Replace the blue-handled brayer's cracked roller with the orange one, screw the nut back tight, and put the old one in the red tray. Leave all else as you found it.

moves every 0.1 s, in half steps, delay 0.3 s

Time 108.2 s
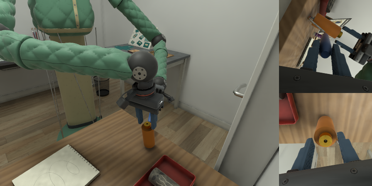C528 R508587357513599506417507555044e377524383 L518599393480513403517403484023e536553567

R418474496463430482500
R417480497458426484500
R418482498455426489500
R418484498452428492500
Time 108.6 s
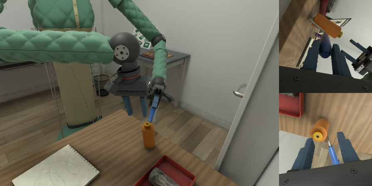C528 R496577356523597494405524519044e357521375 L518599393480513403516403484023e536553567

R418482498449430494500
R418480498449432497500
R421480499448438501500
R429482499452446503500
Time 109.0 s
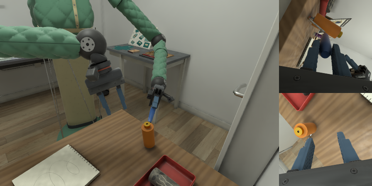C528 R480574355537590477412526461044e333517369 L518599393480513403517403484023e537553567

R446486500462458502500e444472494
R465490499476474503500
R482494500486486502500
hold
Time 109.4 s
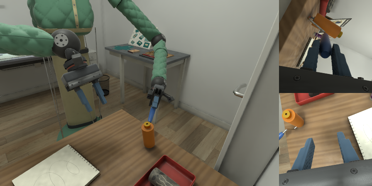C528 R466571355546581465432507427044e317512368 L518599393480513403516403484023e537553567

hold
hold
hold
hold
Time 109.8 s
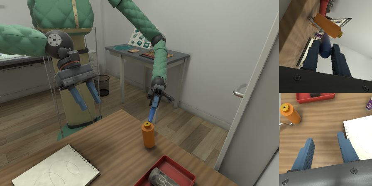C528 R464570355549579462440500420044e312508367 L518599393480513403517403484023e537553567

L493496501500500494500
L489494499501500486500
L479490497503502473500
L470488497505502461500
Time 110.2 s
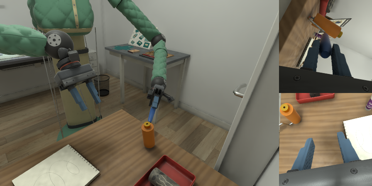C528 R463570355549579462439500421044e311508367 L518599393480513403515402484023e536553567

L463486495507502454500
L459484494508502449500
L459484491511502450500
L459484491511500450500
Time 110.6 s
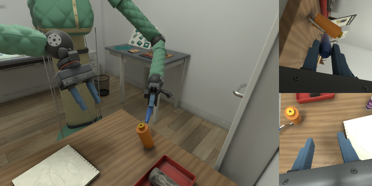C528 R463570355549579462439500421044e311508367 L514598392483520403494402481023e536554567

L458484492510502451500
L457484491511502450500
L458484489513504448500e517486444
L460488488514506450500e516486440
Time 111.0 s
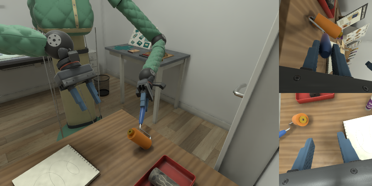C528 R463571354549579462439500421044e312509367 L505595390494534406456415472023e537553563

L458490489514510447500e515484436
L459494491516510448500
L458500492518510451500
L455508492522508456500
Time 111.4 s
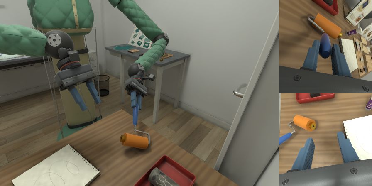C528 R463570355549579462439500421044e312508367 L497593387505544410426441467023e541550552

L452518495526504466500
L452528497527500473500
L455540500528494480500
L459546505529490485500
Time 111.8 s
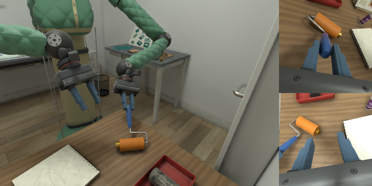C528 R463570355549579462439500421044e312508367 L490595386516552416411470464023e542548543

L466550504529484490500
L473552503527482497500
L479546500522482504500
L485538498514484509500
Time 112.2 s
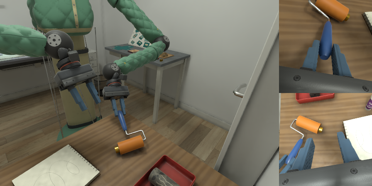C528 R463570355549579462439500421044e312508367 L481603386527564428411489456024e538551530

L489528499508486512500
L494520500507490510525
hold
hold
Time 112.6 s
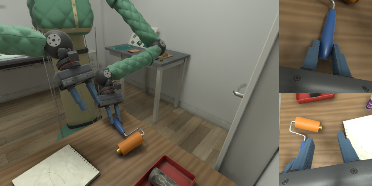C528 R463570354549579462439500421044e312508367 L477614385531574441417492445023e530558522

hold
L499498501
hold
hold
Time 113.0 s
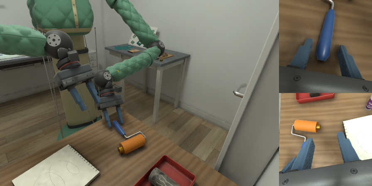C528 R463570354549579462439500421044e312508367 L476615385531576443418491443048e529558521

hold
hold
hold
L501496501
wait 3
L500484503
L500468503500500500522
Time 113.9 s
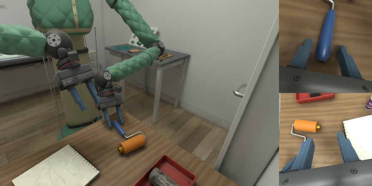C528 R463570354549579462439500421044e312508367 L477615385531576443419491443048e529558521

L500440503
L497418503
L497404505
L497404505
L498426507
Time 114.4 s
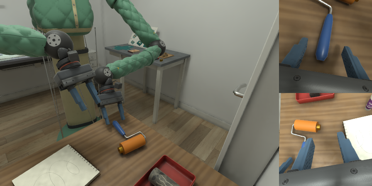C528 R463570354549579462439500421044e312508367 L477607385531576443418491443070e531555520

L498452504
L499474501
L499492501
hold
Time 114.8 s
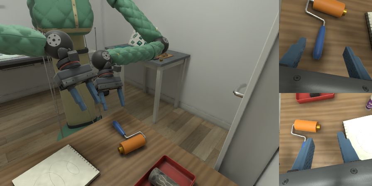C528 R463570354549579462439500421044e312508367 L476591386531576443418491443070e535551518

hold
hold
hold
hold
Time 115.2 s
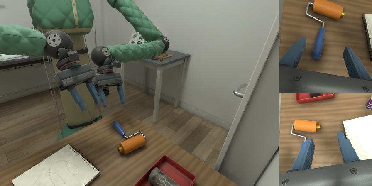C528 R463570354549579462439500421044e312508367 L476589386531576443419491443070e535550518

hold
hold
hold
hold
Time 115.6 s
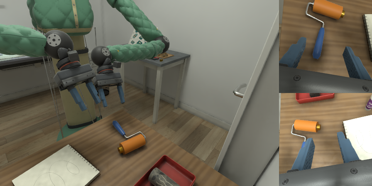C528 R463570354549579462439500421044e312508367 L476589386531576443419491443070e535551518

hold
hold
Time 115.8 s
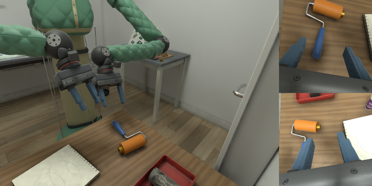C528 R463570354549579462439500421044e312508367 L476589386531576443419491443070e535551518

L499496501
done
